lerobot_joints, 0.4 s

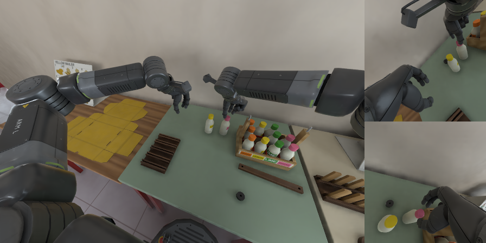R joints 113 4 -114 74 78 -79 100, 592 -10 139, 0 0 -100, 88 -48 0, 36, tips 15 21 125, 24 72 125, 6 72 126, -10 40 66, -22 39 60. L joints 105 54 -92 110 73 -68 46, 514 200 173, 0 0 -100, -97 24 0, 36, tips 15 -21 124, 24 -72 126, 7 -72 125, -10 -40 66, -22 -39 59. Torso joints 270. Base. Camera 102 32 514, 67 27 -69, 35 -94 -2
{"right_j1.pos": 113.5, "right_j2.pos": 4.0, "right_j3.pos": -113.8, "right_j4.pos": 74.0, "right_j5.pos": 78.5, "right_j6.pos": -79.0, "right_j7.pos": 99.9, "right_grip.pos": 38, "right_thumb_x.pos": 14.6, "right_thumb_y.pos": 21.0, "right_thumb_z.pos": 124.6, "right_index_x.pos": 23.9, "right_index_y.pos": 72.1, "right_index_z.pos": 125.2, "right_middle_x.pos": 5.7, "right_middle_y.pos": 72.5, "right_middle_z.pos": 125.8, "right_ring_x.pos": -9.9, "right_ring_y.pos": 40.2, "right_ring_z.pos": 66.1, "right_little_x.pos": -21.6, "right_little_y.pos": 38.7, "right_little_z.pos": 59.6, "left_j1.pos": 105.3, "left_j2.pos": 54.3, "left_j3.pos": -91.9, "left_j4.pos": 110.3, "left_j5.pos": 73.0, "left_j6.pos": -67.8, "left_j7.pos": 46.4, "left_grip.pos": 37, "left_thumb_x.pos": 14.6, "left_thumb_y.pos": -21.4, "left_thumb_z.pos": 124.3, "left_index_x.pos": 23.5, "left_index_y.pos": -72.4, "left_index_z.pos": 125.8, "left_middle_x.pos": 6.6, "left_middle_y.pos": -72.0, "left_middle_z.pos": 125.0, "left_ring_x.pos": -9.7, "left_ring_y.pos": -40.4, "left_ring_z.pos": 66.2, "left_little_x.pos": -21.6, "left_little_y.pos": -39.1, "left_little_z.pos": 59.1, "t1.pos": 269.6, "forward.pos": 0.0, "left.pos": 0.0, "turn_left.pos": 0.0}

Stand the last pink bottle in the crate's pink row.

{"right_j1.pos": 113.1, "right_j2.pos": 4.3, "right_j3.pos": -114.0, "right_j4.pos": 74.3, "right_j5.pos": 78.1, "right_j6.pos": -78.7, "right_j7.pos": 100.2, "right_grip.pos": 37, "right_thumb_x.pos": 14.7, "right_thumb_y.pos": 20.8, "right_thumb_z.pos": 124.6, "right_index_x.pos": 23.9, "right_index_y.pos": 72.1, "right_index_z.pos": 125.2, "right_middle_x.pos": 5.7, "right_middle_y.pos": 72.5, "right_middle_z.pos": 125.7, "right_ring_x.pos": -10.0, "right_ring_y.pos": 40.5, "right_ring_z.pos": 65.7, "right_little_x.pos": -21.4, "right_little_y.pos": 38.7, "right_little_z.pos": 59.6, "left_j1.pos": 105.3, "left_j2.pos": 54.3, "left_j3.pos": -91.9, "left_j4.pos": 110.3, "left_j5.pos": 73.0, "left_j6.pos": -67.8, "left_j7.pos": 46.4, "left_grip.pos": 37, "left_thumb_x.pos": 14.8, "left_thumb_y.pos": -20.8, "left_thumb_z.pos": 124.4, "left_index_x.pos": 23.5, "left_index_y.pos": -72.5, "left_index_z.pos": 125.8, "left_middle_x.pos": 6.5, "left_middle_y.pos": -72.0, "left_middle_z.pos": 125.0, "left_ring_x.pos": -9.8, "left_ring_y.pos": -40.4, "left_ring_z.pos": 65.4, "left_little_x.pos": -21.3, "left_little_y.pos": -39.1, "left_little_z.pos": 58.9, "t1.pos": 269.6, "forward.pos": 0.0, "left.pos": 0.0, "turn_left.pos": 0.0}
